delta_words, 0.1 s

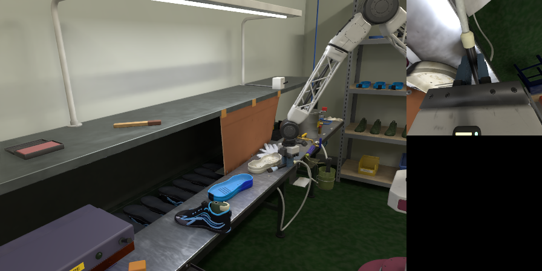R 415 589 1382, 0 100 0, 53 0 -85, 15. Camera 602, -1 29 96, 100 4 0

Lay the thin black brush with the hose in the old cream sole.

R up 9 ccw 1 close 15
